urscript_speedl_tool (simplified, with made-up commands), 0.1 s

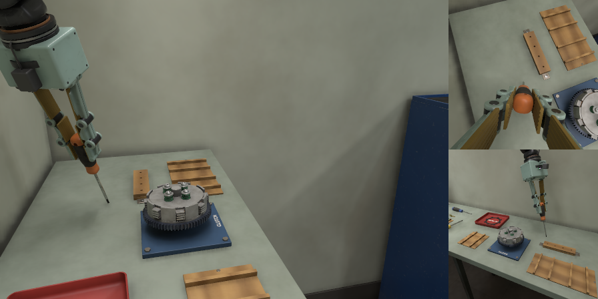R -295 232 703, 9 93 36, 97 0 -25, 31. Base. Camera 395, 0 32 95, 100 0 0

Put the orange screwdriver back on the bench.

speedl(in_tool([-0.091, -0.002, 0.017, 0.01, -0.21, 0.01]), a=5)
rq_move(224)
set_base([0.000, 0.000, 0.00])
